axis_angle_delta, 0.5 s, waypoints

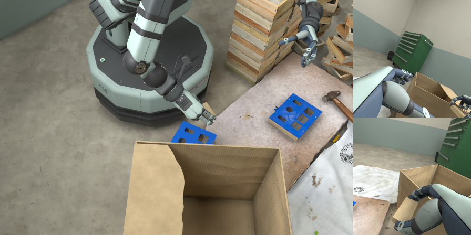R 453 -200 433, 17 59 -79, 96 -29 -1, 50, tips 13 8 105, 19 71 106, 6 71 105, -8 35 47. L 528 111 512, -23 -96 -17, -96 25 -13, 81, tips 13 10 103, 18 -89 104, 3 -89 105, -11 -90 102. Camera 808 -728 1307, -38 42 -82, 73 69 2

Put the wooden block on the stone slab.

right position: 1.7 12.1 -14.2; rotation: 0.00 0.00 1.00 31.6; gripper: 3.6; thumb: 0.0 1.3 -0.1; index: 0.1 -0.6 0.0; middle: 0.0 -0.7 -0.1; ring: 0.0 0.1 0.0
left position: 0.0 0.0 0.0; rotation: 0.98 -0.01 0.18 0.1
